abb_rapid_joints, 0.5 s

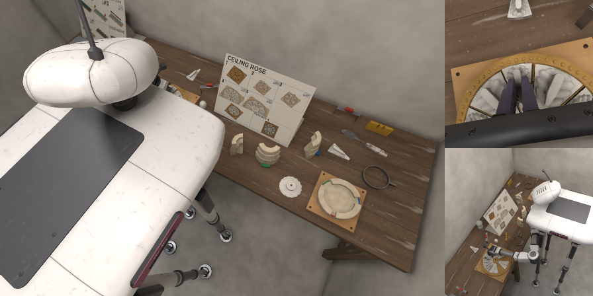R joints -117 95 101 116 90 50 1, 564 383 63, 47 1 -88, 1 -100 -1, 11. Torso joints 670. Base. Camera 29 -346 965, 36 29 -89, 50 -86 -7
MoveAbsJ [-116.7,95.1,100.9,115.6,89.8,50.1,1.3], vmax, fine, tool0;
g_MoveTo 10.5;
Set_torso [670.2];
Set_base [0.0,0.0,0.0];

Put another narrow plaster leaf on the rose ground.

MoveAbsJ [-116.7,94.4,102.0,115.4,90.8,49.4,1.4], vmax, fine, tool0;
g_MoveTo 0.0;
Set_base [-0.2,-0.2,0.0];
